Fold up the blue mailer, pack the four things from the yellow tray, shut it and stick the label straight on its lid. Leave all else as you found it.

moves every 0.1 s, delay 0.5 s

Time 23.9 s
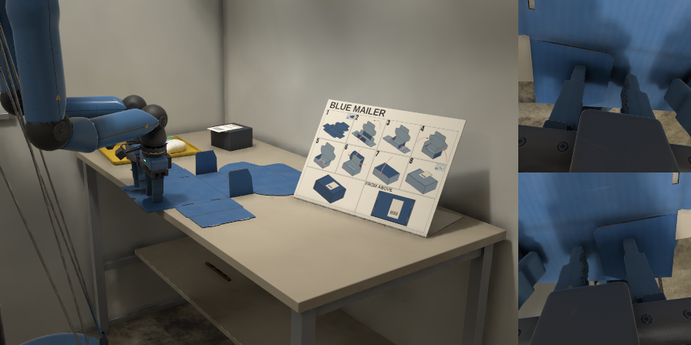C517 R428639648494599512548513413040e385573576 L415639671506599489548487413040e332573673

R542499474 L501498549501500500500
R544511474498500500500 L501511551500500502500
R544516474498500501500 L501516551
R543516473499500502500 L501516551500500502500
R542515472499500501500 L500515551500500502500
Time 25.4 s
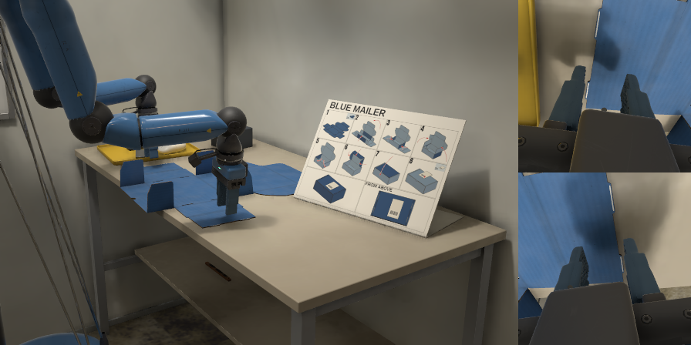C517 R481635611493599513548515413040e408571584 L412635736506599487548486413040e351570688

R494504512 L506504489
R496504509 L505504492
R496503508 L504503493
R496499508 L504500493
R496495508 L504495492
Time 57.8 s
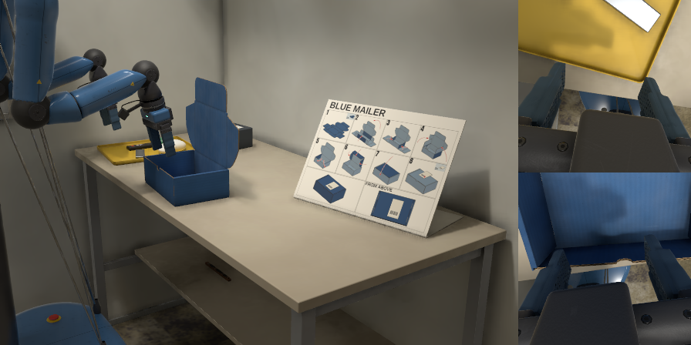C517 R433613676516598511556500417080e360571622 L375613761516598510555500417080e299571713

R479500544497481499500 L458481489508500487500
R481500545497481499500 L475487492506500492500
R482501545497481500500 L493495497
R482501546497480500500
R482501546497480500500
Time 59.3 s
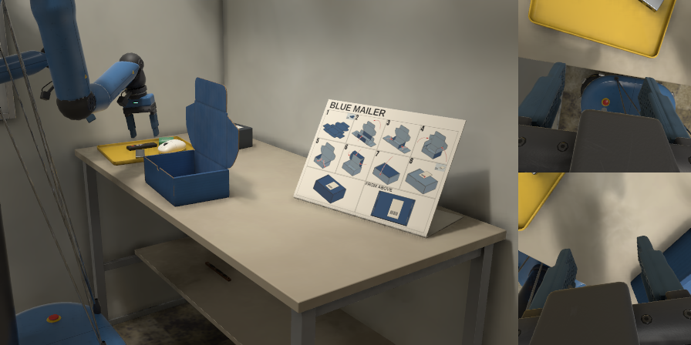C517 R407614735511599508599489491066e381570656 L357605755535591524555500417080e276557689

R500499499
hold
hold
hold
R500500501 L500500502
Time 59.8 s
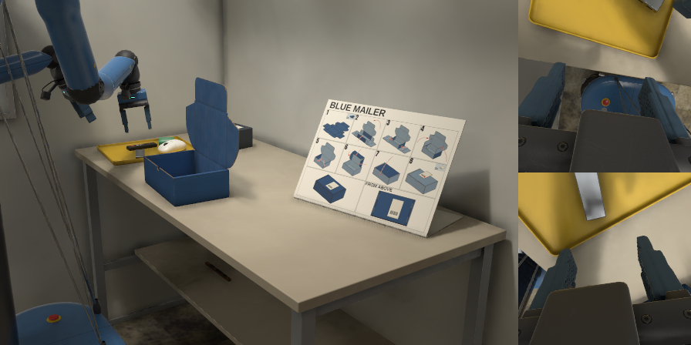C517 R399614754511599506597488519066e381565671 L357605755535591524555500417080e276557689

R501500502
hold
hold
hold
R498515510498500502489
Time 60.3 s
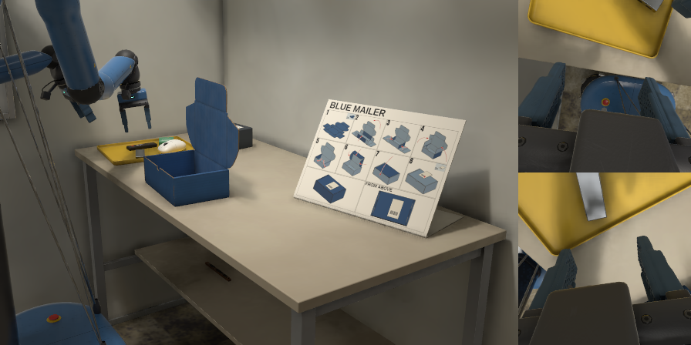C517 R399614753510599507597489520066e381565671 L357605755535591524555500417080e276557689

R495529520497500504500
R495534524497500505500 L500500501
R495534525497500505500
R496532521498500505500
R497529515499500504500
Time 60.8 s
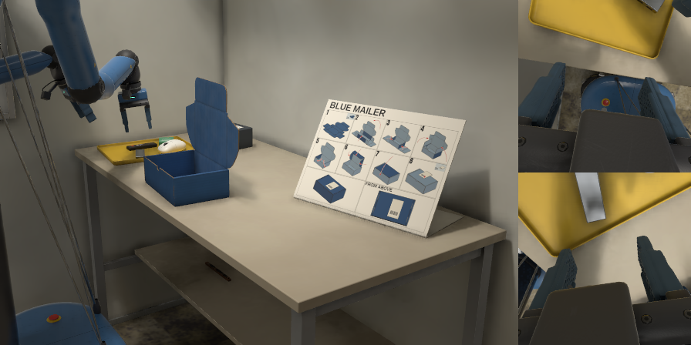C517 R399614754510599507597489519066e381565671 L357605755535591524555500417080e276557689

R499526507
R499521502500500500500
R500512500
R500504501
hold
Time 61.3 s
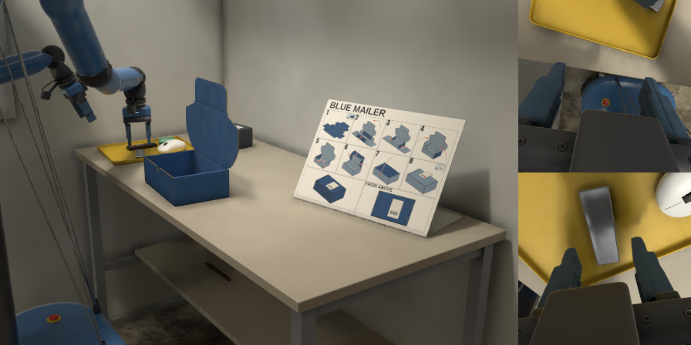C517 R397632766501600500598499520055e384554688 L357605756535591524555500417080e276557689

R500500500500500500460
R500499500500500500460
R500499500500500500460
hold
R500500499500500500463
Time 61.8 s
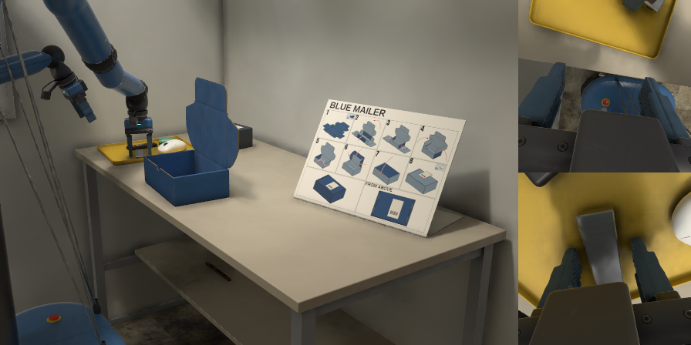C517 R396641768500600500598500520055e385546697 L357605756535591524555500417080e276557689

hold
hold
hold
hold
hold
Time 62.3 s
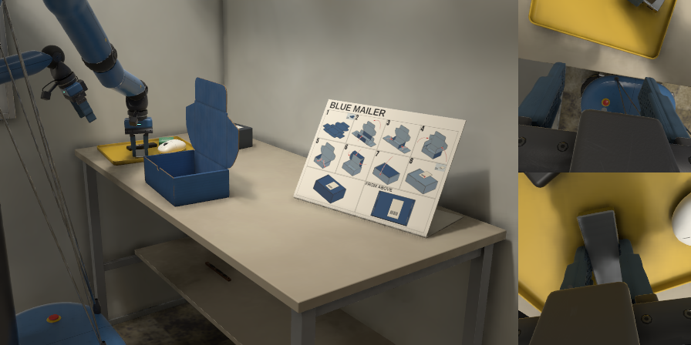C517 R396641768500600500598500520031e385546698 L357605756535591524555500417080e276557689

R500485500
R500470500
R501464496500502500500 L503500502499498500510
R506466484501506500500 L516502512496491500500
R512470472502510500500 L530505523494484501500
R517481462502514499500 L537506528493480502500
R520491456502517499500 L538506529492479502500
R520495453502518499500 L537506528492479501500
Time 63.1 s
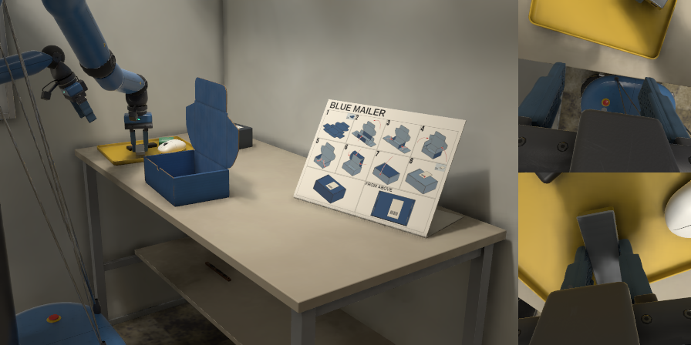C517 R396635768500600500598500520031e384551693 L357605756535591524555500417080e276557689

R520495452502518499500 L537506528492480501500
R520494451502518499500 L537505528492480501500
R520494452502518498500 L537505528493480501500
R521495452502518498500 L537506527493480501500
R521496452502518499500 L537506528492479501500
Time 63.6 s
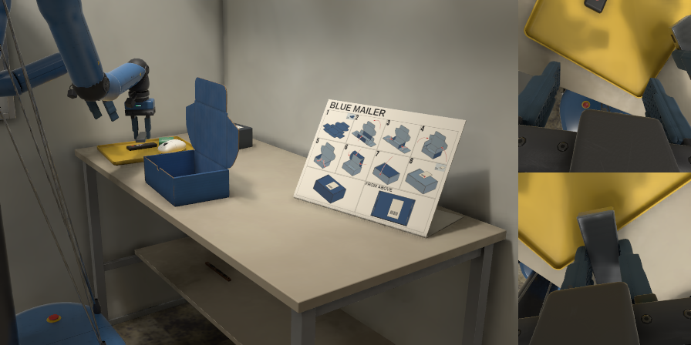C517 R404622749502600504600498496031e384567666 L374608769526594522579492440090e299571711

R521495452502518499500 L537505528492479501500
R520495453502518498500 L537505527493480500500
R520495452503518498500 L537505527493480500500
R520494452503518498500 L535504526493481501500
R520494452502517499500 L521502516496489500500
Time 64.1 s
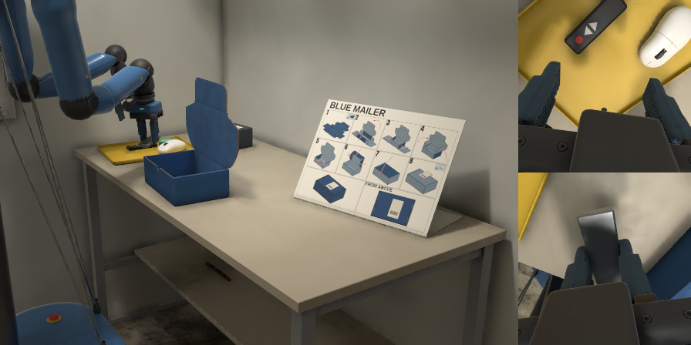C517 R414619725506600508594497466031e381572648 L393611783517597517595488472090e320573727

R521495453502517499500 L507500504
R521495452502518498500 L500500499500500499500
R518494455502517498500 L499499499
R511496472501511499500
hold
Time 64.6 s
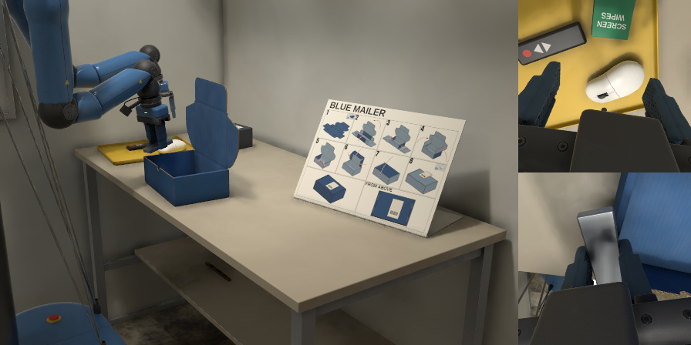C517 R425616699511599511577498436031e372573630 L413614798510599507599489512090e344565745

R502500500
hold
hold
hold
L499499499
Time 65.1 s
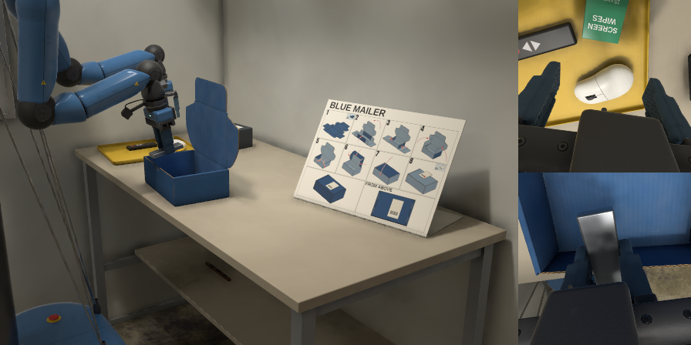C517 R434613676515598511556501417031e362572624 L415614799510599506598489515090e346564747

R500499499
L500500499
hold
hold
L500499500
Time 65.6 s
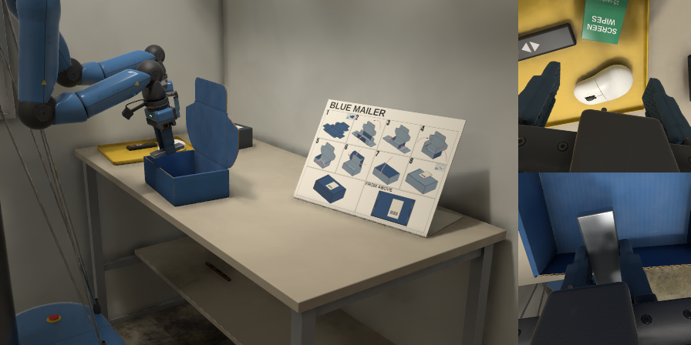C517 R435613676515598510555500417031e363572624 L415614799510599506598489515090e346565747

L499507506499500502488
L498522516498500504500
R500500500 L497532523497500505500
L496534525496500505500
L497533522497500504500
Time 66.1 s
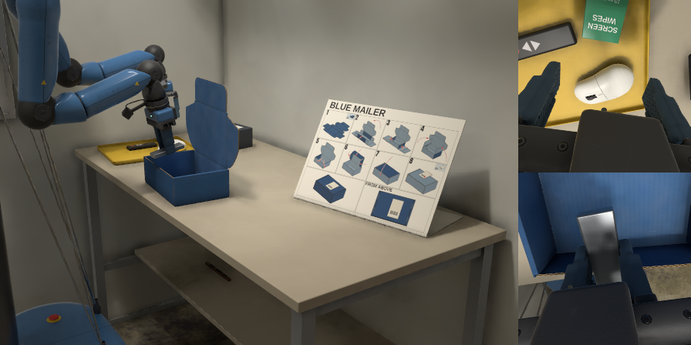C517 R435613676515598510555500417031e362572624 L415614799510599506598489515090e345565746

L498530515498501503500
L498526508
L499524503
L500518501
hold
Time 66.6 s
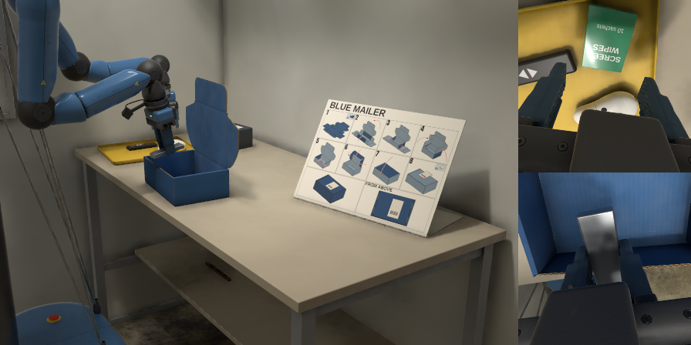C517 R435613676515598510555500417031e362572624 L414628809502600501599497515078e353557757

hold
L500500499500500501460
L499500499500500501460
L500499500500500500460
hold
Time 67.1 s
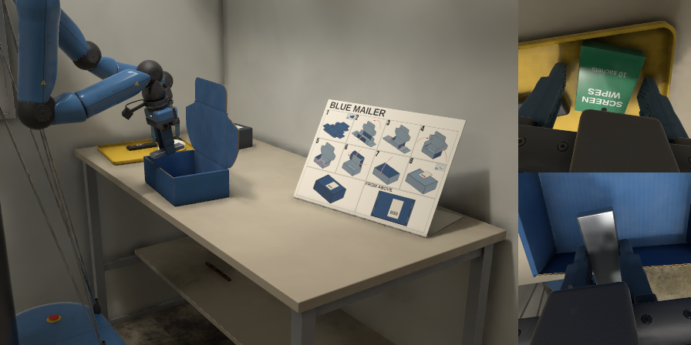C517 R435613676515598510555500417031e362572624 L413641812500600500599500515078e358552762

hold
L500500500500500500469
hold
hold
hold
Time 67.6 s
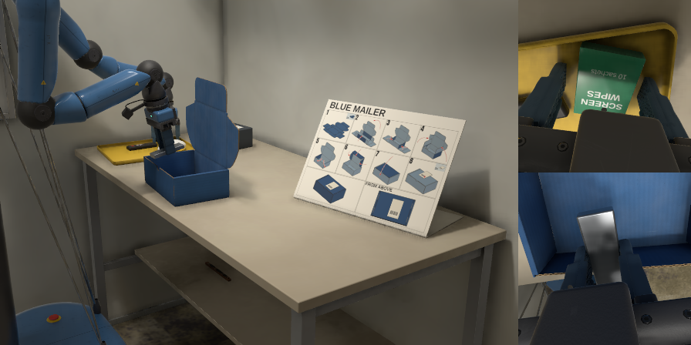C517 R435613676515598510555500417031e362572624 L413641812500600500599500515078e358552762

hold
L499478499
L498457497500501500500
L492456488501507499500
L484466478502514499500
L477477469503520499500
L474486463504524499500
